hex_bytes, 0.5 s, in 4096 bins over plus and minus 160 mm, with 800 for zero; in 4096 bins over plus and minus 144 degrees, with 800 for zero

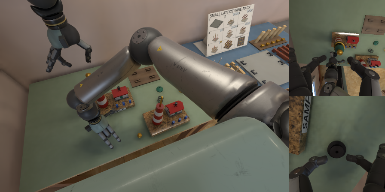R -213 692 225, 2 100 -2, 70 -3 -71, 43, tips 0 -31 129, 23 102 129, 0 29 130, -23 103 129. L -262 366 397, -1 100 0, 93 0 36, 55, tips 0 37 145, 23 -102 129, 0 -36 147, -23 -103 129. Base. Head -21 57. Camera 1531, 0 84 54, 100 0 0

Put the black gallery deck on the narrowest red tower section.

81180380C800800800A8B8008008008008008008008008008008008007F98137FE8008008008E5800800800800800800800800800800800800800800800800800
